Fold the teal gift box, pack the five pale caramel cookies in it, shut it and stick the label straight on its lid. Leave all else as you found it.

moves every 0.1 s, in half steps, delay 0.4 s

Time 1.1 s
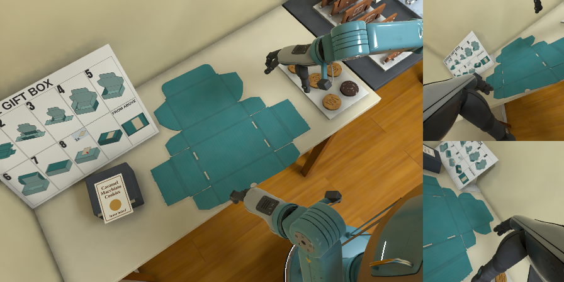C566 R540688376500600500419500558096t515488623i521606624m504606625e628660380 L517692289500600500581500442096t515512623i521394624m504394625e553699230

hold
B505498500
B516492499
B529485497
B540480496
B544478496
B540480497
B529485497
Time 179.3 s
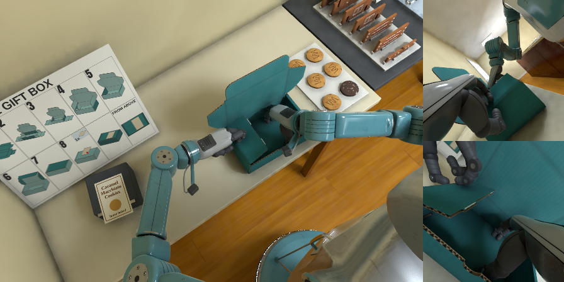C566 R536724355499600501449499586070t512503624i521588625m504588625e620694342 L506714341554578531432562461010t517472606i518438604m506456574e462677251

hold
R505522497 Li500500501
R505510497 Lt500501501i500501501
R503494497
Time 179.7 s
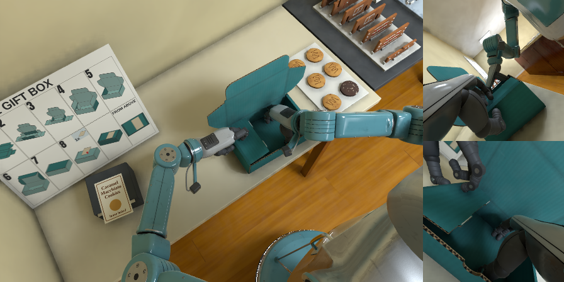C566 R536724355499600501449499586070t512503624i521588625m504588625e620694342 L507714341551581530430559460014t517472606i517431609m506456574e461676251

R501482498 Li500501500
R500482500t500499500i500501500 Li500502500
R500492500 Lt500499500i500502499
Li500503499
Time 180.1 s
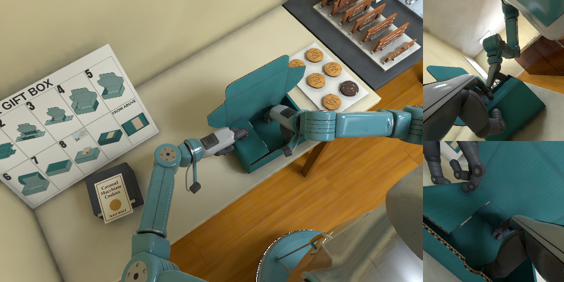C566 R536724355499600500449499586070t513505624i521589626m504589625e620694342 L507714341551581530430559460015t517473606i517431609m506456574e461676251

Lt500498500
R500496500t500504501i500498500m500497500
R500474500t500510501i500493500m500492500 Li501504498
R499450502t500512500i500489500m500488500
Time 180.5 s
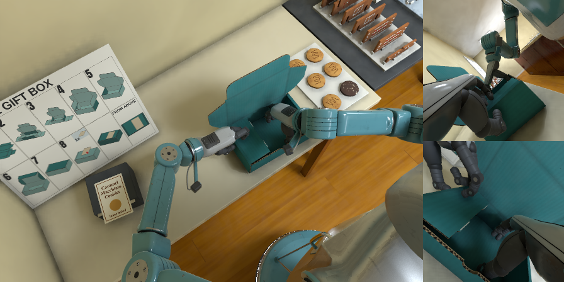C566 R536722355500600500449500586069t515505624i521589626m504589626e619694343 L507715342551581530430559460015t517474607i517431609m506456574e462676252

R499442504496500505500t500509500i500489500m500488500 Lt500499500
R499446507493500512500t500509500i500488500m500488500e502486517 Lt500497499m500500499
R500466510488500521500t500509500i500495500m500494500 Li500504499m500500497
R498486512484500526500t500503500i500494500m500495500
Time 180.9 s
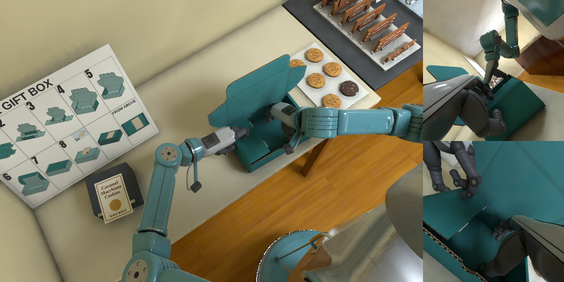C566 R537719355500600500449500586063t515508625i521587626m505586626e619693343 L507715342551581530430559460015t517474607i517432609m506456574e462676252

R496492502481500529500t500504500i500496500 Lt500497499m500500497
R492488491483500530500t500505499i500494499m500496499 Lm500500497
R491486482483500530500t500502500i500499500m500499500 Lm500500497
R489488478481502529500 Lm500500497
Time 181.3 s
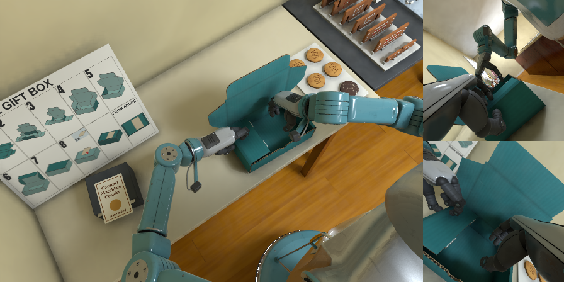C566 R536708356491599495449500586037t515521625i521573626m505572626e619691346 L507715342551581530430559460014t517473607i517433608m506456573e462676252

R485488474480502530500t500499500i500501500 Lm500500497
R480490473483500530500
R467500470483500530500
R456512469484500529500 Lt500498499i500502500
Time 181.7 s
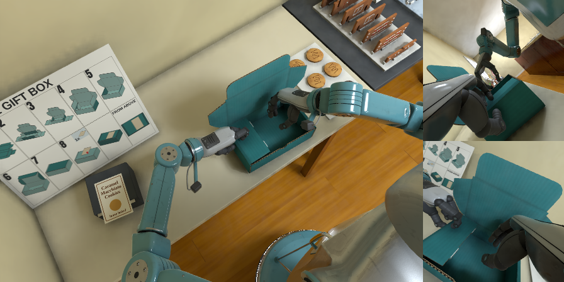C566 R534705354469594482449500586028t515525624i521568625m505568625e626694343 L507715342551581530430559460014t517473606i517433607m506456569e462676252

R459528474489500520500
R468538482495500509500
R483528489 Lt500499500m500500501
Lm500500502
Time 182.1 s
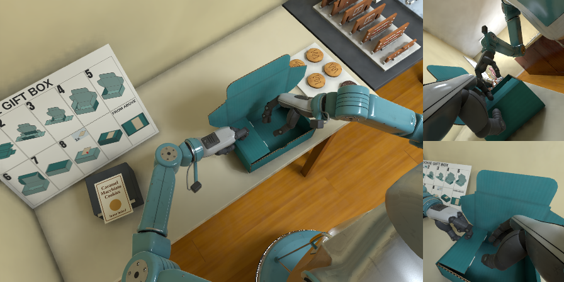C566 R528703347450581470449500586030t515525624i521569625m505569626e629699336 L507715342551581530430559460013t517473606i517433607m507456566e462676252

Rm499501500 Li500501500
R500502500 Lm500500502
R499506502 Lm500500503
R500522503 L502500501503500497500
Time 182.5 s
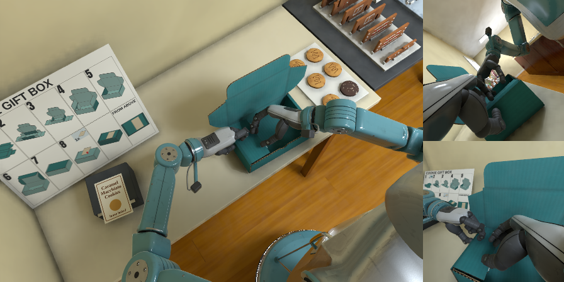C566 R521708343443575466449500586030t515524624i521569625m505568626e628703330 L507715342551581530430559459012t517472605i517434608m507456566e462676252

R502538501m500501500e514502493 L502500501504500493500m500500502
R498540499m500502500e512504492 L502498501505500491500t500501500i500498500m500500504
R494538498e505506488 L502498501505500491500t500502501
R489532494e496506486 L502498501504500493500
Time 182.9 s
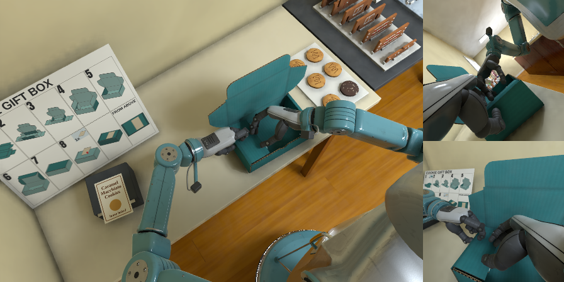C566 R521709343442574466449500586030t515524624i521569625m504569625e628703330 L507715342551581530430559459011t517471606i517435608m506456569e462676251

R486528491e493506486 L502498501504500493500
R486524491e490506490
R486520491m500499500e490506490
R486514491e489504491
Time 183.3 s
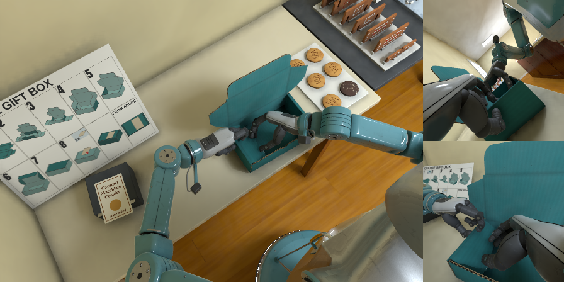C566 R520717343443575466449500586030t515524624i521569625m504569625e630704328 L508715342555577532434564461013t517472606i517434608m506456573e463679251

R488508493e489502494
R489502494e490502497 L502502501t500499500
R488500493e488502495
R483498489497500500500i501502501e485502496
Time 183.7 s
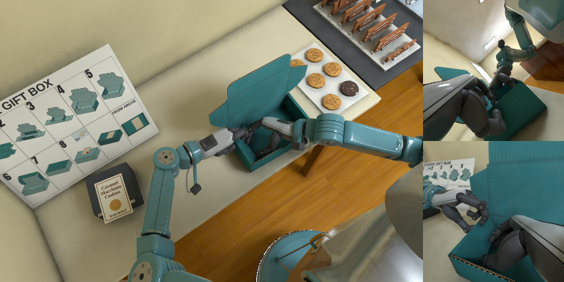C566 R518722341442574466449500586030t515525624i521569625m504570625e628705325 L508714342558574533436567463014t517474607i517433608m506456574e464680251

R483496486
R481496485i502503502 Lt500498500
R479496485
R477496484
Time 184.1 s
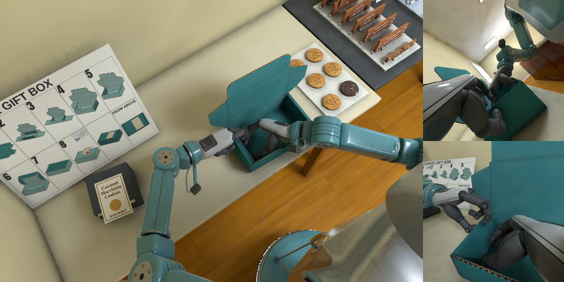C566 R516722341442575467450500587029t515525624i520568625m504569625e626705324 L507714342558575533436567462014t517474606i517433608m506456574e464679251

R479498485i503504501
R480500486 L510502503500500500500t501497500
R485500487 L509502505499500502500
R486502489 L512502505
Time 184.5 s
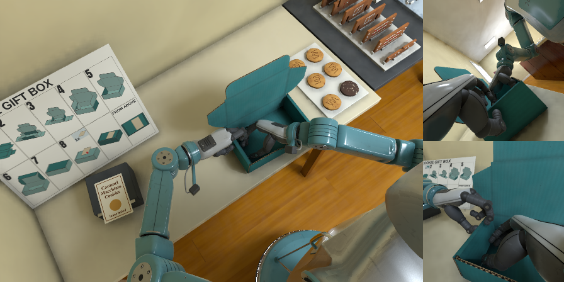C566 R514722340442575467451501587029t515525624i520568626m504569625e624706323 L507714342557575534436566462014t517474606i517433608m506456574e463679251

R487506487 L512502505500502500500
R487508487
R489510488i503505501 Lt501496501
hold
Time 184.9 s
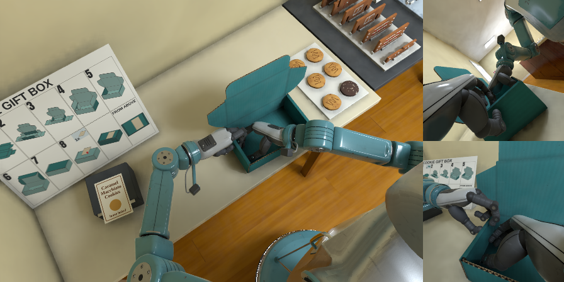C566 R512722338442575467451500587029t515525624i521568626m504569625e622706322 L507714342556575533435566462014t517474606i517433608m506456574e463679251

Ri503506501 Lt501495501
hold
Ri503507501
Lt501494500
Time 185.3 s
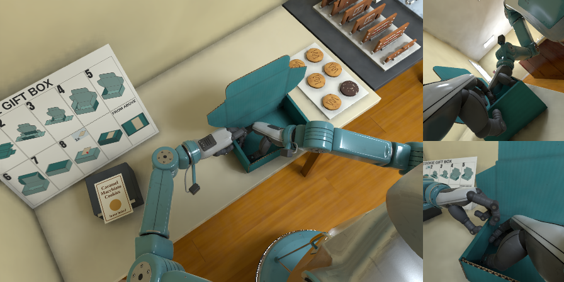C566 R511722339442575468452500588029t515525624i521567625m504569625e622706322 L507714342556576533435565462015t517474606i517433608m506456574e463679251

R490506490m500500501
R492504491497498500500i503507502 Lt501493500
R495506493 L510502503
R497506495i502508502 L507500501
R498510496 L501488498499500502500t501493500
R498514496498498499500 L497478495495502506500t501493499
R498516496m499500501 L494480495490502518500t501493498e474460500
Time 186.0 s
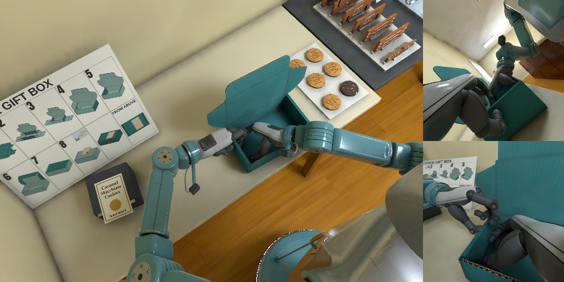C566 R511723339441575468452500588029t515524624i522568625m505570625e622706322 L507714342556576533435565462015t517474606i517433608m506456574e463679251

R498518496i501508501 L491490495486500527500
L488496495482500532500t500501500
Ri500506501m498500501 L489496494482500532500t500505501
Ri500504501 L491496495482502532500
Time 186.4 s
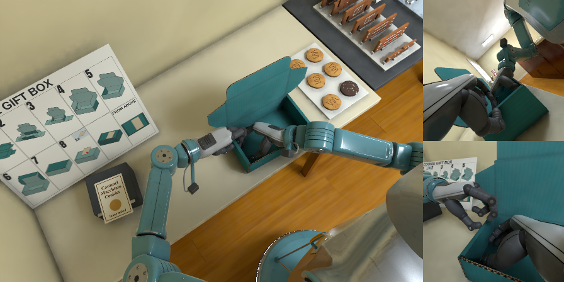C566 R512723339441574468451499587030t515524624i522569626m505570625e622706322 L506712341553579531432562461011t517470607i517433608m506456574e462677250

L491498495482502532500
Ri501502500m497500501 L491498495480500530500t500502500
L491500495482500532500e493454528
Ri501501500 L496502499482500532500
